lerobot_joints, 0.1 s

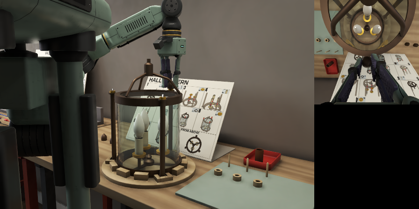R joints -13 114 63 88 64 116 124, 594 -275 271, 0 0 -100, 52 85 0, 23. Torso joints 607. Base. Camera -378 -348 367, 98 12 -18, 12 -99 0
{"j1.pos": -12.8, "j2.pos": 114.0, "j3.pos": 62.6, "j4.pos": 88.1, "j5.pos": 64.0, "j6.pos": 115.6, "j7.pos": 124.2, "grip.pos": 19, "t1.pos": 607.1, "forward.pos": 0.0, "left.pos": 0.0, "turn_left.pos": 0.0}

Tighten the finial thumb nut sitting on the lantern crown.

{"j1.pos": -12.9, "j2.pos": 114.1, "j3.pos": 62.8, "j4.pos": 88.2, "j5.pos": 63.9, "j6.pos": 115.4, "j7.pos": 130.2, "grip.pos": 11, "t1.pos": 607.9, "forward.pos": -0.2, "left.pos": 0.0, "turn_left.pos": 0.0}
